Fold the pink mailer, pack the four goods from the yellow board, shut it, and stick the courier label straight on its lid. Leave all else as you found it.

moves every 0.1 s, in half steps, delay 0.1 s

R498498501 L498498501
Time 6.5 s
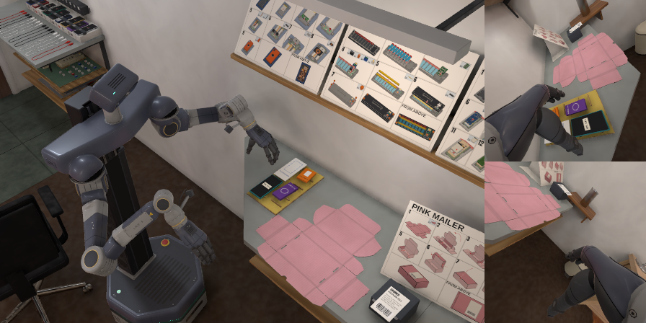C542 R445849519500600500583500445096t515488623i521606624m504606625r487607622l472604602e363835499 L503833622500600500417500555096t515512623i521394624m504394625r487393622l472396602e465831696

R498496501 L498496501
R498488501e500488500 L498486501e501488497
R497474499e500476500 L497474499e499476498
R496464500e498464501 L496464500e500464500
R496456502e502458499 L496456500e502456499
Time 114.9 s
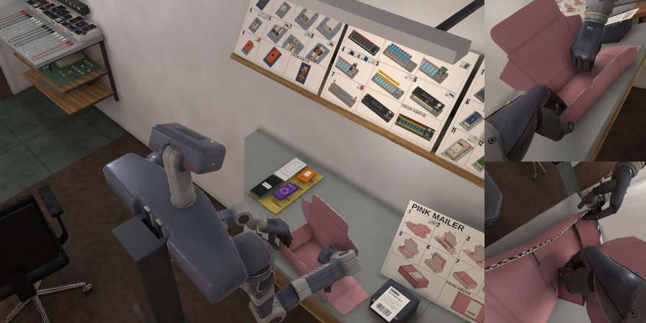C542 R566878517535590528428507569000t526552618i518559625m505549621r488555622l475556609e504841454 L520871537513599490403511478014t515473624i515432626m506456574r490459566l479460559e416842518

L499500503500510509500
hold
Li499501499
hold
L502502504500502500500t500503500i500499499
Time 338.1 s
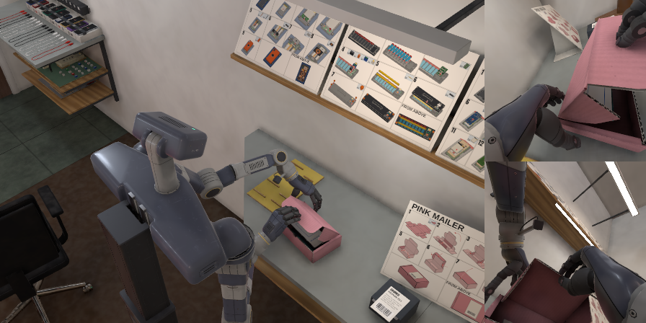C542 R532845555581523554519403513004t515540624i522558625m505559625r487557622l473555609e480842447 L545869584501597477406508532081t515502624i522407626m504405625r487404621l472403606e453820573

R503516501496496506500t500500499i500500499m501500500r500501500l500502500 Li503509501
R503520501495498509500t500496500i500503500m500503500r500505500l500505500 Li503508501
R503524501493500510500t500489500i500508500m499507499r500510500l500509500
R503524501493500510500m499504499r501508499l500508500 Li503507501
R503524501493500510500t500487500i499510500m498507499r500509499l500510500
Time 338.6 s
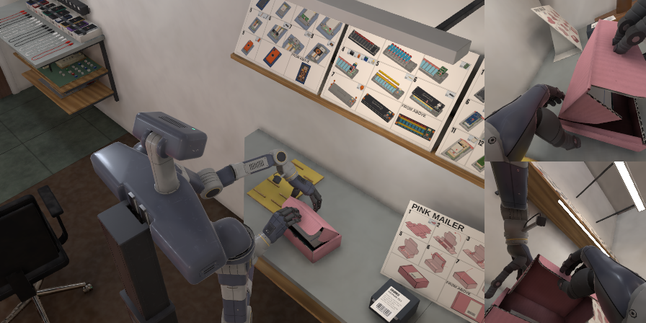C542 R532849555579529554524404517020t515532624i522566625m505568625r487565622l473563609e480842446 L545869584501597477406508532081t515502624i522407626m504405625r487404621l472403606e452820573

R502522499494500507500t500494501i499507500r500504499l499508500 Li502507500
R502524499494500507500i499505500r500501500 Li502506500
R502524499493500510500i500499500m500497500r500499500
R504524498492500510500i500497500r500500501 Li502505501
R503522497493500510500r500501500
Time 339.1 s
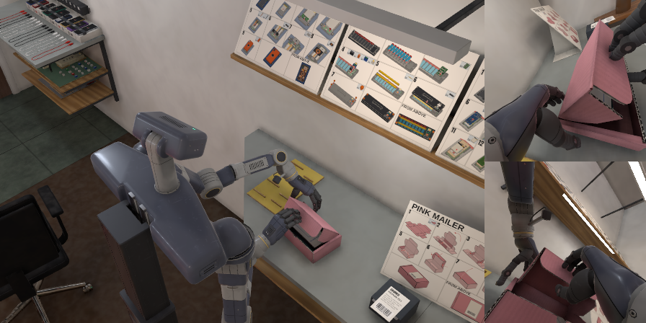C542 R531854555577536553530407521037t515524624i521576625m503576625r488570622l472572609e480842445 L545870584500597477406508533081t515502624i521406625m504405625r487404621l472403606e452820573

R502516499m500496500 Li502505501
R503508501497500503500 Li502504501
Ri500495500 Li502504500
Li502503500
Ri501495500
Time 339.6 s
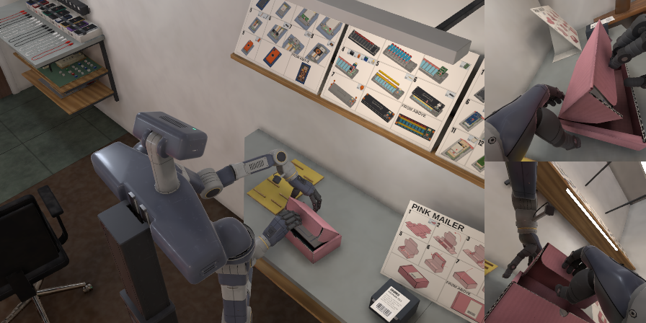C542 R531856554575540553533408523033t515524624i520574625m504570625r488571622l472572609e480842445 L545870583500597477406508533081t515502624i521406626m504405625r487404621l472403606e452820573

Rt500503499i500499500 Li502502501
Rt500499500i500496500 L496498495
R501500497495500504500t500499500 L496486495500500500500
R501498497493500510500i500495500 L494474496500498500500i502502500
R503496497492500512500 L487466491i502502500
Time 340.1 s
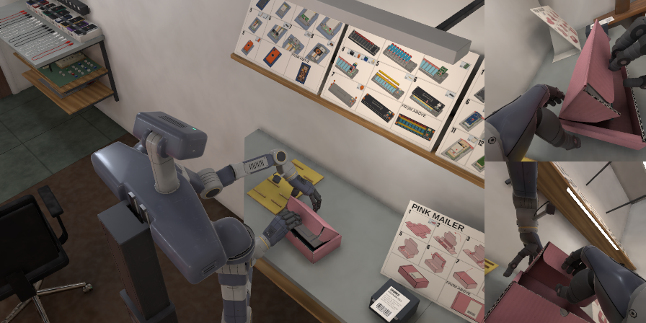C542 R531856554574543552535410525032t515524624i521571626m504570625r488571622l472572609e480842444 L545868583500597477406508532082t515502624i521405626m504405625r487404621l472403606e451821573

R501496497492500510500 L478464486
R501496497492500510500 L473466484i501501500e476512505
R501496497492500510500 L473466484i500501500
R502498499492500510500 L473466484i500501500
R502498499492500512500 L472466482i499501500
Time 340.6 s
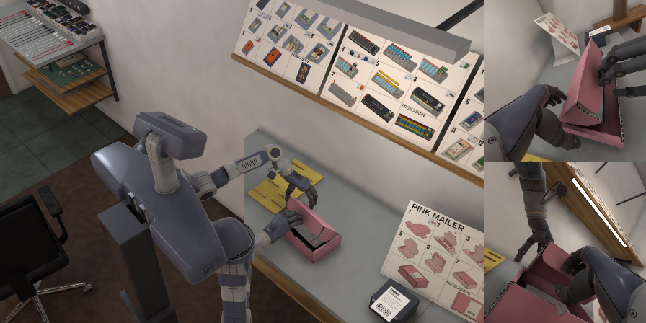C542 R531855554569554548544416531031t515524624i521568625m504570625r488571622l472572609e479842442 L539858580501597477406508532082t515502624i523405625m504405625r487404621l472403606e445825572

R501496497494500511500 L472464482
R501496497493500510500i501501500 L473468484
R497504495493498508500 L478486486i500501500
R492512493494500507500i500503500 L483504488
R490516493496500506500 L488510488
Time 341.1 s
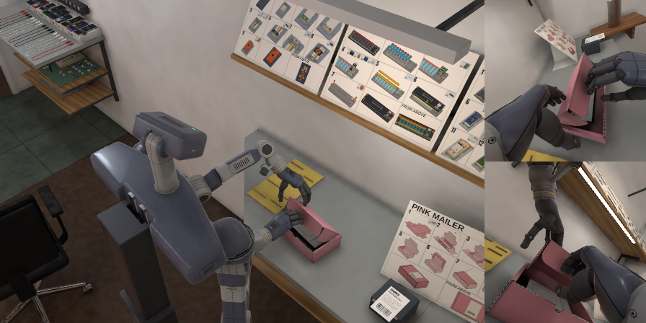C542 R531856553563563545551422537030t515524624i522567625m504570625r488571622l472572609e479842441 L532852576501597477406508532083t515502624i521404625m504405625r487404621l472403606e440828571

R490516493497500503500i500504500m501500501 L489512490
R490518493499500503500 L489512490
R491518495 L489512490i501503501
R494520496505500496500i500503501 L490514492
R494524496507500490500 L490516492
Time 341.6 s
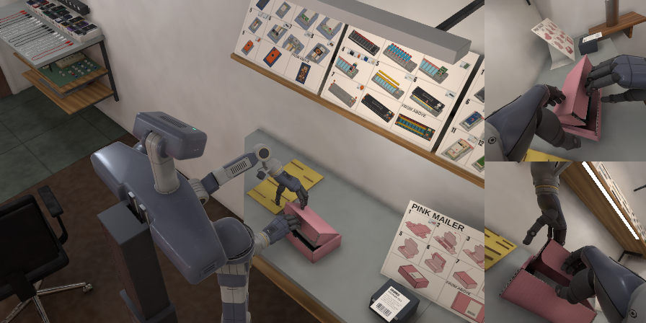C542 R528861551562565544553424538030t515524624i521569625m504569625r488571622l472572609e479841440 L530855574501597476406509532083t515502624i520403625m504405625r487404621l472403606e438830568

R494524496508500488500m500502500 L491516491i502504501
R495522498508500490500i499503501m500502500 L491516491i502505501
R497522497508500490500 L491518491
R497520499507500492500 L492518493i502505501m501500500
R498510501m499503501 L495514494
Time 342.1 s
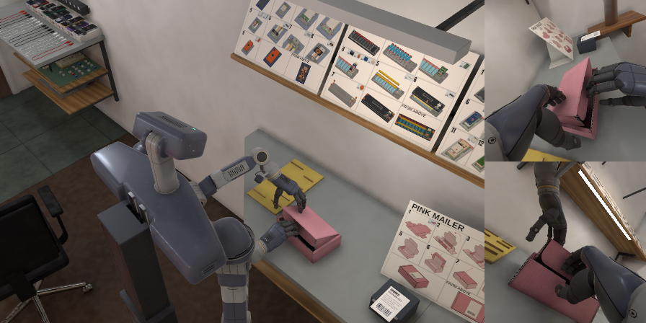C542 R527867550567557548546418533030t515524624i521569625m504569625r488571622l472572609e480842441 L528858573501597476406509532083t515502624i521403625m503404625r487404621l472403606e436832567

R500500500
Ri500503500
Ri501503500m500504501 Lm501500501
L496508495
R499496498 L495512494
R497496497 L494518492i500504501
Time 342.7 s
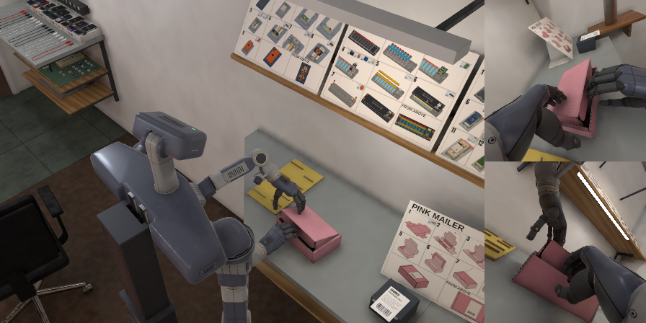C542 R527869550568555548545417532031t515524624i521571625m504569625r488571622l472572609e480842441 L527859573502597476406510532083t515502624i522404626m504404625r487404621l472403606e435832566

R494494496 L493522490502500504500
R491492495m500505501 L493524490
R481482482500500500500i500502501 L493528490500502504500
R473472466497500503500t500497500i500506501m499508501r500502500l500503500 L494532492
R486456451489500514500i500503500m500503500 L497526495i499498499m501502501
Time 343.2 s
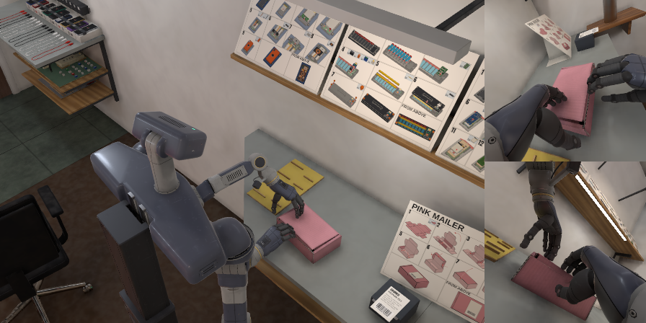C542 R523866546567556548546417533035t515523624i521573626m504574626r488571622l472573609e480841436 L526864572501597476405509531082t515502624i522408626m504403625r487404621l472403606e433834564

R509440443482500524500t500496500i500502499r500504500l500505500e495480432 L496526495i499497499
R523432441480498529500t500497500e488480437 L496530495
R528436445482498528500i500501500m500500499e483484453 L497536495i500498500
R518460467488500517500r500501500e487490477
R507488492e497498495 L497534495m499502502
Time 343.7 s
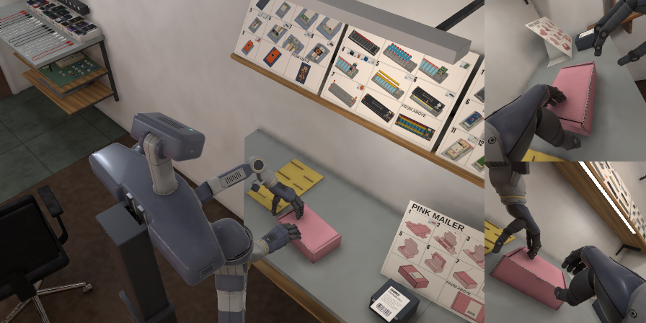C542 R526851532552576538562435545041t515519624i521575625m504575625r488575622l472577609e477836422 L526866572506597477406513531083t515502624i521404626m506403624r488404621l472403606e432835563

Lm498503502r499500501
hold
R503500501 L497532495
Lm497503503
hold
Lr498499501
hold
Lm497503503
R505502502
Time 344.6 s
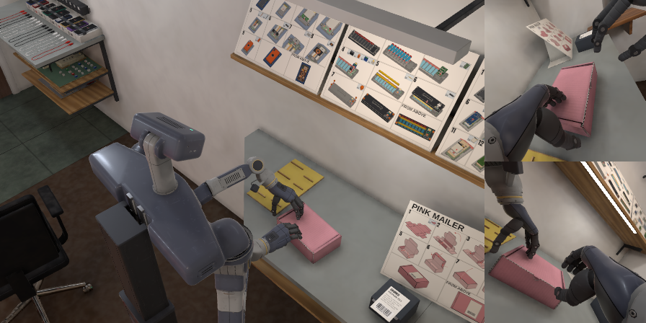C542 R526851531553576537562436545041t515519624i521575625m504575625r488575622l472577609e477836422 L526866572507597477406514531083t515502624i521404626m505403625r487404622l472403606e432835563

R506502504
Lm497504502
hold
Lr500499500
hold
R503502503 L498528496
L499516498m497504502
L502502499
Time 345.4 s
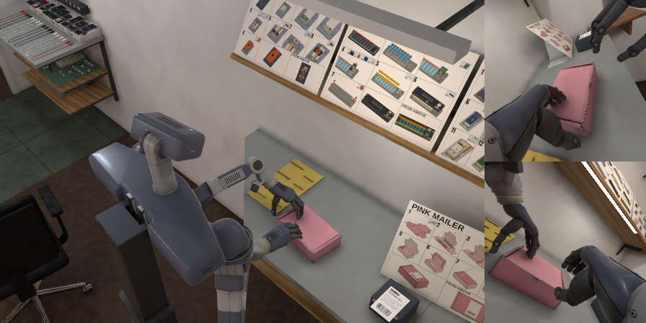C542 R526851532553576537562436545041t515519624i521575625m504575625r488575622l472577609e477836423 L526866571507597477406514531083t515502624i521404626m504403625r487404622l472403606e432835563

L503488501
L500470509502500508500
L497446521503500503500m500502500
L493438532506502499500t500496500i500504500m502502499r501504500l500503501
L494456534509504500500
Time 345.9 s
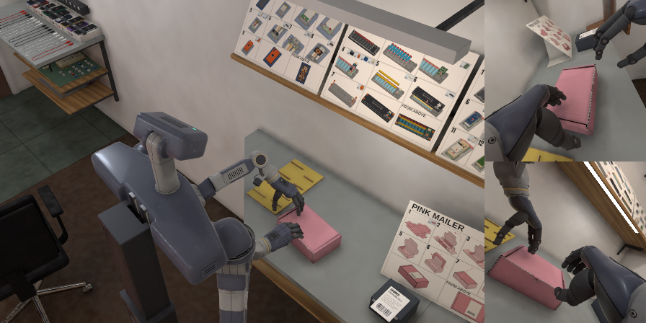C542 R527851532552577537562436545041t515519624i521575625m504575625r488576622l472577609e477836423 L526857575502598478406509532081t515502624i521404626m502407627r487403622l472403606e436832568

L495476533509504500500t500496500i500504500m502503499r500504500l500503501
L495486533510504498500t500496500i500504500r500504500l500503501
L495488531509504496500t500492500m501502499r500507500l500505502
L494488529510504498500t500499500i500501500r500501500
L495490531510504498500t500496500i500504500m500505500r500504500l500505501
